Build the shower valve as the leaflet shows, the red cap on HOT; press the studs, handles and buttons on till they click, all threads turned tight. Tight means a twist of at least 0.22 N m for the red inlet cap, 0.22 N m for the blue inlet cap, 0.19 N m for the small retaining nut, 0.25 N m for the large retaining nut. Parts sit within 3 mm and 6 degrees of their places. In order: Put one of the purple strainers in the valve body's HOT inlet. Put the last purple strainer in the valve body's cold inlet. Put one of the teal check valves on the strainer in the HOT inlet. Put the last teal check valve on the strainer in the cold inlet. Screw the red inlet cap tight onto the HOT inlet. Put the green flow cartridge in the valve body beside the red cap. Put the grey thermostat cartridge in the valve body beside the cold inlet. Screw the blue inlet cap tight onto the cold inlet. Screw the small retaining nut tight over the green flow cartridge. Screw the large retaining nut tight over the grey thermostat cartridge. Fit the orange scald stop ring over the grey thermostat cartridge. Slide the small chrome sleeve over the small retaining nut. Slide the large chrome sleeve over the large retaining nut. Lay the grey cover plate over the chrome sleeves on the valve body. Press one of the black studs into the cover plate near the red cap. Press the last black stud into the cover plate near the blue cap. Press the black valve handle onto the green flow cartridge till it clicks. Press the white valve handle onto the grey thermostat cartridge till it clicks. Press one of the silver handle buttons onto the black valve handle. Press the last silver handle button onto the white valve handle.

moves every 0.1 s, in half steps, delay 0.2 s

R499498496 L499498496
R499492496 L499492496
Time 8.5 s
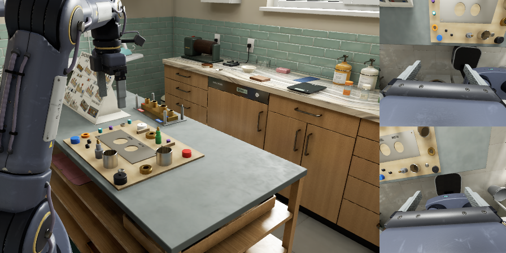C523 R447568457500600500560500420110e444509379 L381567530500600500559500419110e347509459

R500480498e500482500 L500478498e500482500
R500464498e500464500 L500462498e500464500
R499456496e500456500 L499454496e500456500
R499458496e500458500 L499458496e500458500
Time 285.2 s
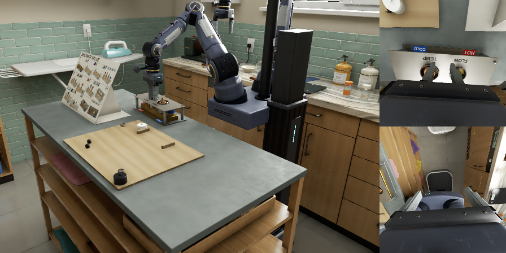C523 R547552717500600500576500565110e624496702 L455619620499600499443500582036e503523669

L431504396497508505497e420520427
L433502396497510505500e426526424
L433502394499510504500e431532421
L433502394499508504500e437536416
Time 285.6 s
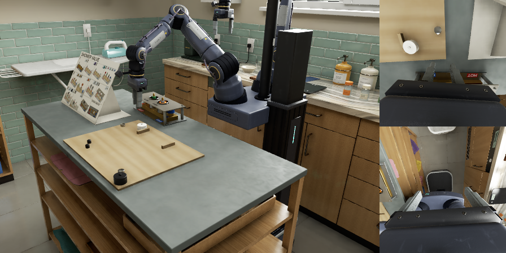C523 R547552717500600500576500565110e624496702 L439620598497600498448500585036e484527654

L433502394497508505500e442540415
L433502394497510505500e448546412
L433502396499510504497e453552407
L433502396499508504500e460558401
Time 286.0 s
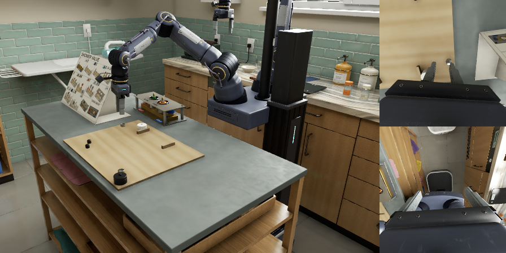C523 R547552717500600500576500565110e624496702 L424621575495600497454500589033e470535636

L435506396499508504500e470564398
L438510403499508506500e477568394
L447516420499508506500
L466522447499506504500
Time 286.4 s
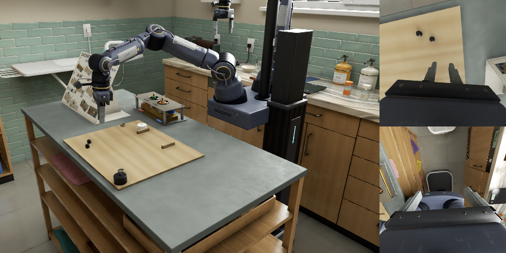C523 R547552717500600500576500565110e624496702 L409622552493600496460501592030e461547614

L486524478
L495516495
hold
hold
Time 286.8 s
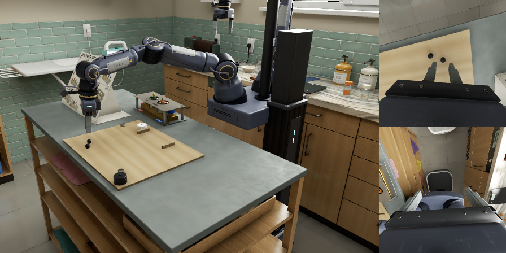C523 R547552716501600500576500565110e624496702 L401626540491600496464500593030e459558599

L502498502
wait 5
L502496502
hold
hold
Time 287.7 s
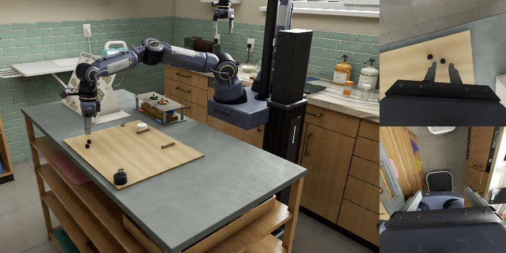C523 R547552717501600500576499565110e624496702 L401627540490599496464500593030e459558599

L504498499
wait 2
L504506499
L504518499
L504536499
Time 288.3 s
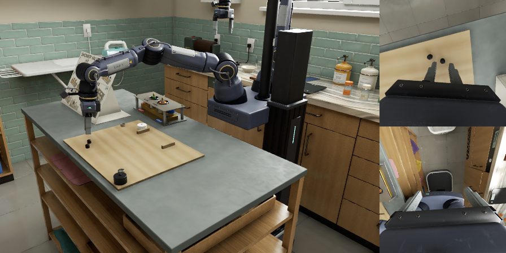C523 R547552717501600500576499565110e624496702 L401627540490599496464500593030e459558599

L502544500
L502538500
L502526500
hold
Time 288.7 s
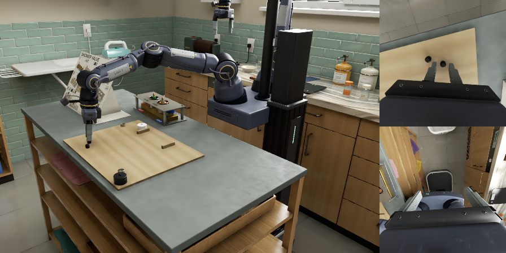C523 R547552717501600500576499565110e624496702 L401635540491599496464500593030e459561599

hold
hold
L502498502500502500477
hold
hold
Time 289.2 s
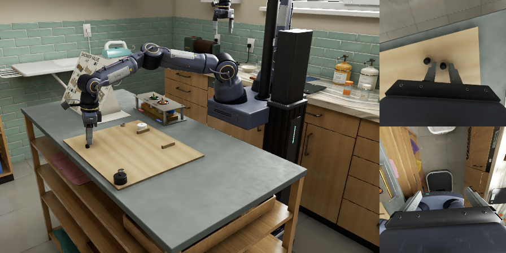C523 R547552717501600500576499565110e624496702 L401638540490599496464500593030e458563599

hold
hold
hold
hold
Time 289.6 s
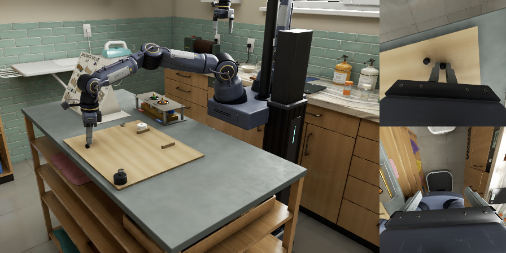C523 R547552717501600500576499565110e624496702 L401638540491599496465500594015e458563599

hold
L504482501
L509468507
L526458534500496500500e501458553
L548454565500494500500
L564460590500494500500
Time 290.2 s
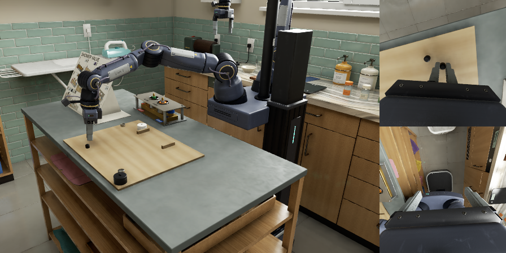C523 R547552717501600500576499565110e624496702 L402634541490599496464500593015e458560600

L574472597500492498500e529424607
L576478600500492498500e539432605
L577478602500492498500e547436597
L579480606502492498500e557438594
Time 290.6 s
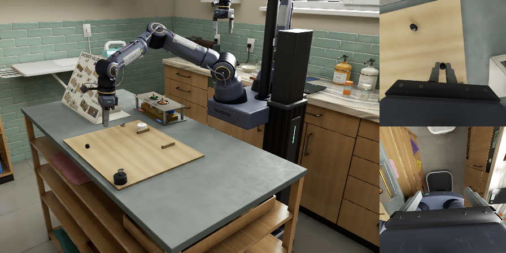C523 R547552717501600500576499565110e624496702 L416627560490599495459500591015e462544622

L577480604502492500500e564444588
L570480608500492500500e570452589
L560478613500492498500e576464588
L543478618500492498500e576480588
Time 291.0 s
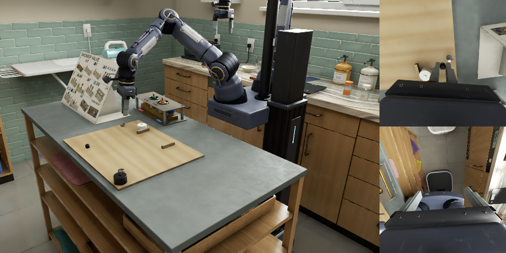C523 R547552717501600500576499565110e624496702 L432622583490599495454500589015e475530642

L526478623500492498500e574494589
L506480625502492498500e567508582
L492480627502492500500e562518574
L482480627500492500500e556524565
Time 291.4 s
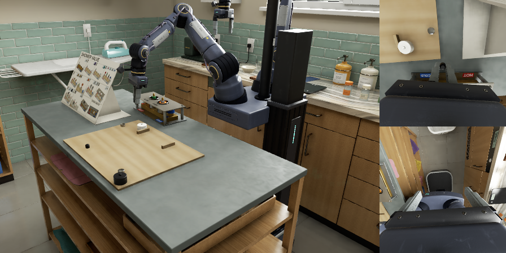C523 R547552717501600500576499565110e624496702 L439618609491599494449501586015e491525661

L479482621500492500500e546526553
L480488615502492500500e536528544
L482496605502492500500e525528536
L487510567e510524525
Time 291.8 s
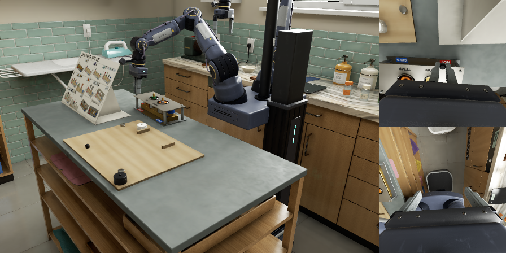C523 R547552717501600500576499565110e624496702 L435614636492599493443501582015e503530675

L495520529
L499514506
L500504500
hold
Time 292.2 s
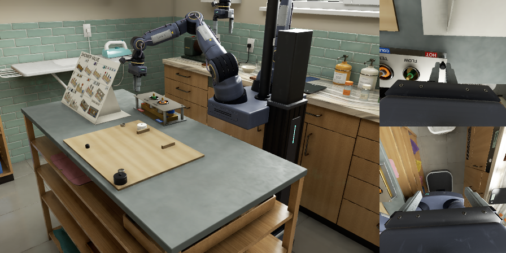C523 R547552717500600500576500565110e624496702 L433617649492599494441501581015e506535681

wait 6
L502500498
hold
hold
hold
L502500498
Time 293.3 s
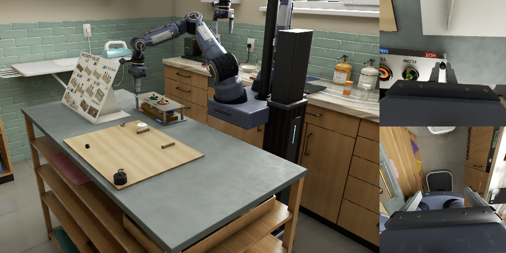C523 R547552717501600500576500565110e624496702 L432617648492599494441500581015e506535681

L502504500
L502508500
L502510500
L502510500500498502500
L502508498
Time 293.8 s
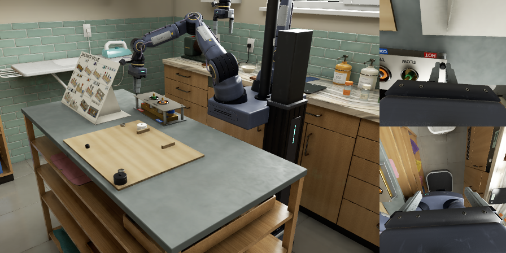C523 R547552717500600500576500565110e624496702 L432619649492599494441500581015e506535681

L502508500
L502510500
L502510498
L502510498
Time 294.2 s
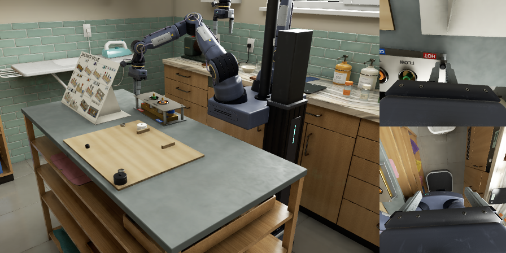C523 R547552717500600500576500565110e624496702 L432621649491599494440500580015e506536682

L502514498
L502516500
L502520500
hold
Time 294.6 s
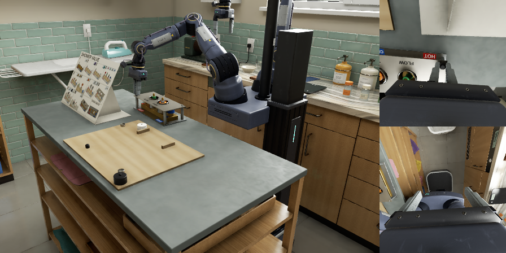C523 R547552717500600500576500565110e624496702 L432621649491599494440500580015e505537682

L500500498
hold
hold
hold
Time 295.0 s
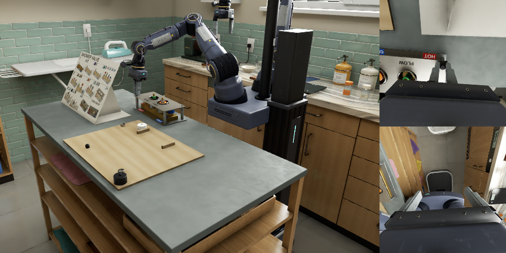C523 R547553717501600500576500565110e624496702 L432621649492599493440500580015e505537682

hold
hold
L502496500
L502494500
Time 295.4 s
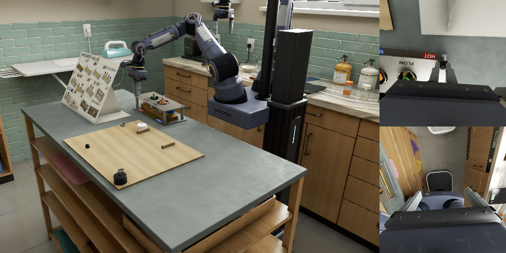C523 R547552717500600500576500565110e624496702 L432621649491599494440500580015e505536681

hold
hold
L502498500
hold
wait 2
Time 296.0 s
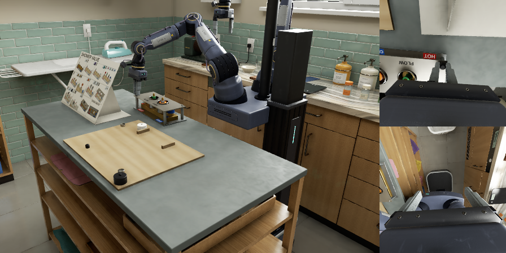C523 R547552717501600500576500565110e624496702 L432621649491599494440500580015e505536681

L502498500500500500510
hold
hold
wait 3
L502498498
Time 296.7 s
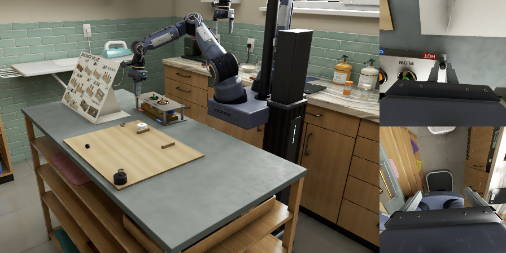C523 R547552717501600500576500565110e624496702 L432621649491599494440500580025e505536681

L502484498
L501468496
L507456472
L514450441
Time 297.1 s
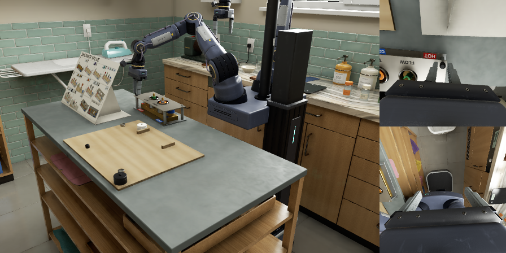C523 R547552717501600500576500565110e624496702 L432619649491599494440500580025e506536681

L518464407e489468470
L523488386498500502500e476476466
L523504376e466476457
L523508376e459476448
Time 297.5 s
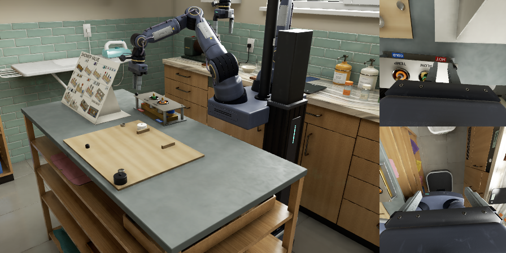C523 R547552717500600500576500565110e624496702 L435611634491599494440500580025e506529676

L517510375496500503500e449482442
L507510377496500503503e444488437
L491510378e434498426
L477510378498502502500e431508421
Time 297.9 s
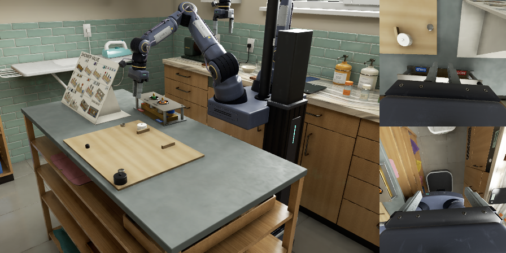C523 R547552717500600500576500565110e624496702 L439613607489599492441500580025e496524665

L461508381496500503500e429518419
L448508389496500503503e431530421
L443508392e433540420
L438510391499500504500e439548415
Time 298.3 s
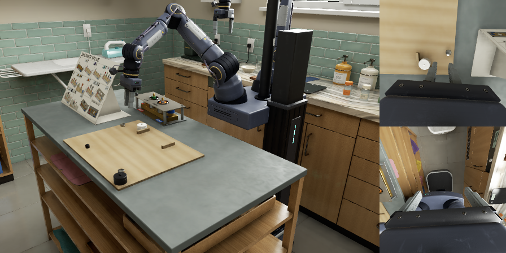C523 R547552717500600500576500565110e624496702 L432616581488599491441500581029e481525648

L439510393499500504500e446552414
L438508391e452558409
L437508393496500503500e457562406
L439510395497500505500e466568400
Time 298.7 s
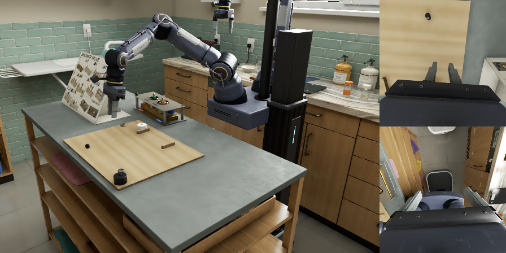C523 R547552717500600500576500565110e624496702 L419618558487599490441500581029e468535629

L442516402
L448520414499500504500
L464524443
L483526474
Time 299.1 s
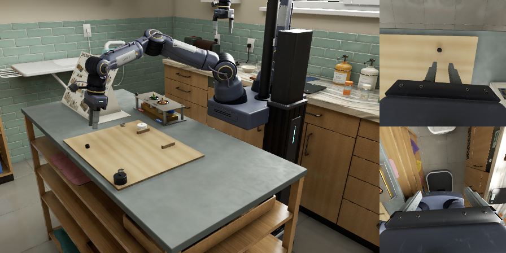C523 R547552717501600500576500565110e624496702 L406621535486598489441501581029e461549607

L495518495
L500506500
hold
hold
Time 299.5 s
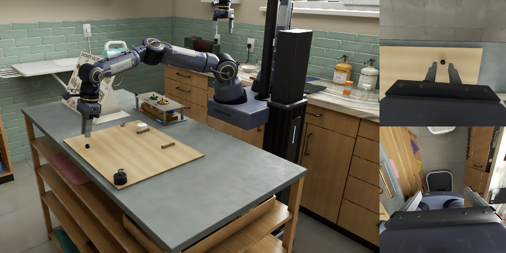C523 R547552717501600500576500565110e624496702 L402626529485598488441500581029e460557597

hold
hold
hold
L502498502
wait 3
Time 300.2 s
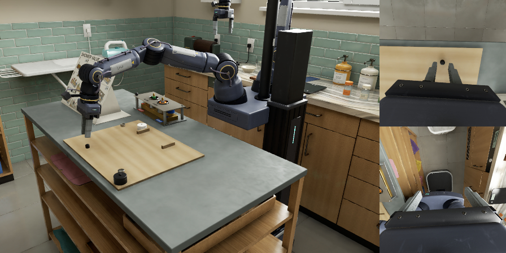C523 R547552717501600500576499565110e624496702 L402626529484598488441500581029e460557597

L504506501
L504520501
L502538502
L504548499
L504542499
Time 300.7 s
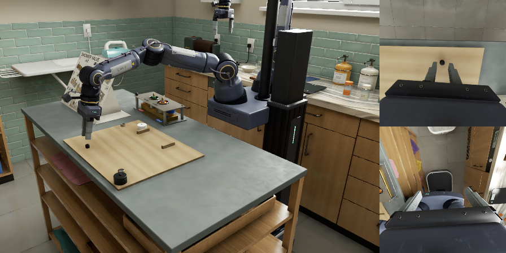C523 R547552717501600500576499565110e624496702 L402628530484598488441500581029e460558597

L502524502
L502510500
hold
hold
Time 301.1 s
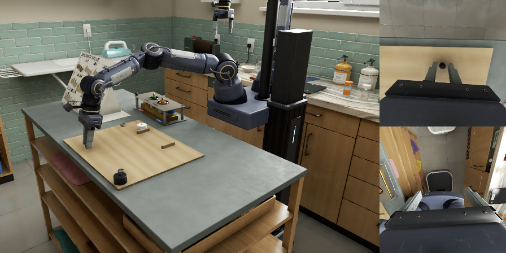C523 R547552717501600500576499565110e624496702 L402637530484598488441500581029e459562597

L502496502500500500479
hold
hold
hold
hold
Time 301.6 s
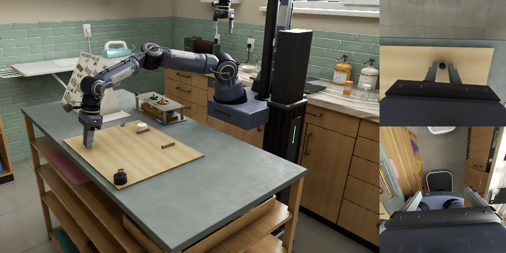C523 R547552717501600500576499565110e624496702 L402638530484598488441500581029e459562597

hold
hold
hold
L504484501e499498504
L509468507e501484518
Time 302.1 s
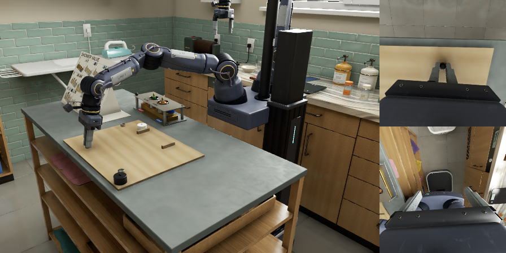C523 R547552717501600500576499565110e624496702 L402638530485598488441500581015e459562597

L528456534500498500500
L551454560500494500500
L569462583500490500500
L582472595500488500500e525424609
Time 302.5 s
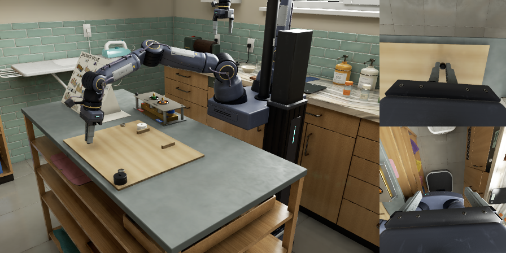C523 R547552716501600500576499565110e624496702 L405632533484598488441500580015e459557602

L585478601500488498500e533432608
L585478601500486498500e544434600
L584480599502486498500e553438592
L586480599502488498500e560444589
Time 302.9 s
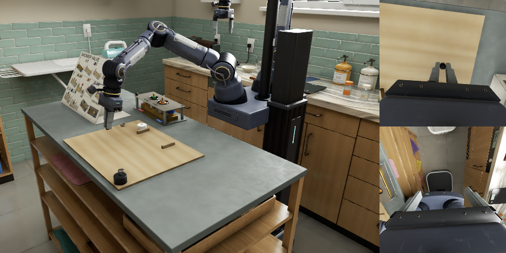C523 R547552717501600500576499565110e624496702 L420626552484598487434500576015e464540624

L588480594500488498500e566450586
L591480592500488500500e574456585
L598480586500488500500e581462581
L603480579500488498500e587468578
